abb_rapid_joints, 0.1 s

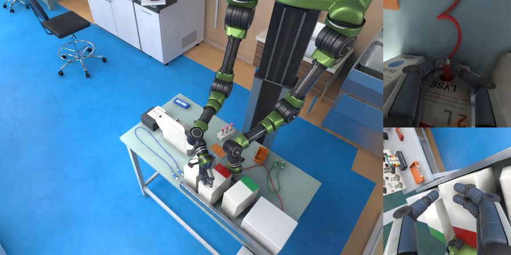R joints -4 17 71 75 -50 91, 686 -37 1054, 43 45 -79, -40 -69 -61, 25, tips 0 -24 145, 12 20 146, -12 17 145. L joints -27 19 63 -26 -82 -77, 529 1 917, -2 -26 -96, 33 91 -26, 7, tips 0 13 143, 12 -9 146, -12 -12 147. Torso joints 841. Base. Camera 1250 206 2206, -55 -33 -77, -51 86 0
T_ROB_R: MoveAbsJ [-4.2,16.9,71.2,75.3,-49.8,91.5], vmax, fine, tool0;
T_ROB_R: g_MoveTo 25.4;
T_ROB_R: Set_thumb [0.0,-23.7,145.2];
T_ROB_R: Set_index [11.5,20.2,146.2];
T_ROB_R: Set_middle [-11.5,17.3,145.0];
T_ROB_L: MoveAbsJ [-27.4,18.5,62.7,-25.6,-82.4,-76.8], vmax, fine, tool0;
T_ROB_L: g_MoveTo 6.7;
T_ROB_L: Set_thumb [0.0,13.2,143.4];
T_ROB_L: Set_index [11.5,-9.5,145.9];
T_ROB_L: Set_middle [-11.5,-11.8,147.0];
Set_torso [840.9];
Set_base [0.0,0.0,0.0];

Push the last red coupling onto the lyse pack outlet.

T_ROB_R: MoveAbsJ [-4.5,17.0,69.4,76.8,-49.3,89.9], vmax, fine, tool0;
T_ROB_R: g_MoveTo 40.7;
T_ROB_R: Set_thumb [0.0,-24.0,145.3];
T_ROB_R: Set_index [11.5,30.7,148.3];
T_ROB_R: Set_middle [-11.5,37.9,149.6];
T_ROB_L: MoveAbsJ [-27.1,19.5,61.6,-25.7,-81.6,-76.6], vmax, fine, tool0;
T_ROB_L: g_MoveTo 0.0;
T_ROB_L: Set_thumb [0.0,-9.9,131.9];
T_ROB_L: Set_index [11.5,9.9,136.1];
T_ROB_L: Set_middle [-11.5,10.2,136.5];
Set_base [0.3,0.0,0.0];
